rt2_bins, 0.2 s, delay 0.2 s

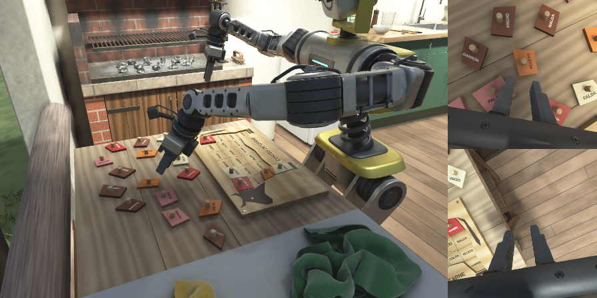R 315 -422 170, 24 -4 -97, -15 -99 0, 25. L 548 14 70, 42 -28 -87, -56 -83 0, 25. Base. Camera 613 746 498, -26 -84 -47, -95 30 0

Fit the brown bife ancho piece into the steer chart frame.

0 128 128 128 128 128 128 196 156 126 127 126 123 147 198 128 128 128
